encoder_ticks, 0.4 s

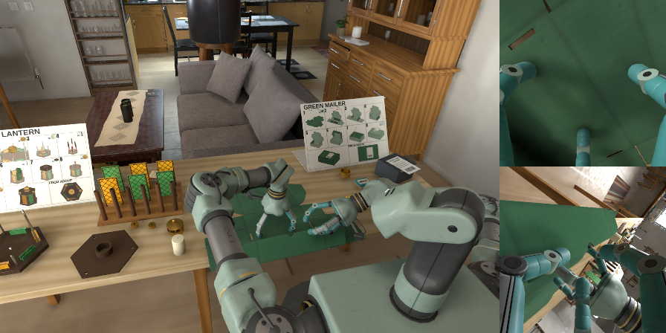R joints 72 50 -80 112 -81 47 128, 465 -52 882, 7 85 -53, 5 53 85, 41, tips 0 -25 145, 26 15 147, -26 15 147. L joints 97 14 -108 82 -111 87 43, 563 46 820, 9 0 -100, 100 3 9, 112, tips 0 63 146, 57 -32 147, -55 -31 147. Torso joints 261. Base. Camera -199 310 1605, 81 -19 -56, -22 -98 1
2867,2618,1141,3321,1125,2584,3501,41,0,-25,145,26,15,147,-26,15,147,3157,2211,819,2980,789,3036,2534,112,0,63,146,57,-32,147,-55,-31,147,261,0,0,2048

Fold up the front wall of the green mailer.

2860,2609,1145,3296,1142,2595,3461,43,0,-29,147,27,15,146,-26,15,147,3150,2209,809,2988,773,3028,2549,109,0,63,146,57,-33,147,-48,-30,148,260,0,0,2048
